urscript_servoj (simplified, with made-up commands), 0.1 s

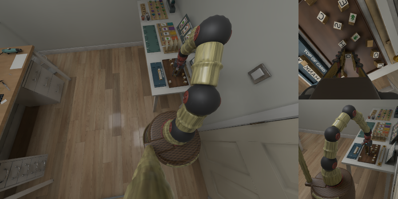R joints 24 22 34 88 0 34 12, 554 -228 35, 0 0 -100, -59 -81 0, 21. Torso joints 203. Base. Camera 33 175 869, 36 -9 -93, -25 -97 0
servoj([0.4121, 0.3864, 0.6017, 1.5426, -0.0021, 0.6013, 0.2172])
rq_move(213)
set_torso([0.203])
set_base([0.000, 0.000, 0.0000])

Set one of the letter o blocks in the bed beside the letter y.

servoj([0.4130, 0.3803, 0.5987, 1.5448, -0.0019, 0.6081, 0.2160])
rq_move(223)
set_base([0.000, 0.000, 0.0002])
